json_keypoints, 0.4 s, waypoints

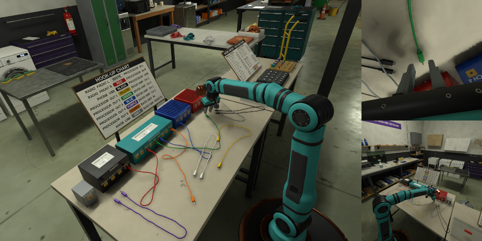R 582 -452 50, 22 -22 -95, 72 70 1, 28. Base. Camera 362 738 815, 27 -78 -57, -96 -29 -5
{"arm": {"points": [555.8, -425.9, 164.0, 564.8, -468.6, 49.6, 599.2, -435.2, 50.0]}, "base": [0.0, 0.0, 0.000]}

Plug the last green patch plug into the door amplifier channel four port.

{"arm": {"points": [556.6, -425.5, 129.9, 565.5, -468.3, 15.6, 599.6, -434.7, 15.7]}, "base": [0.1, -0.1, 0.000]}
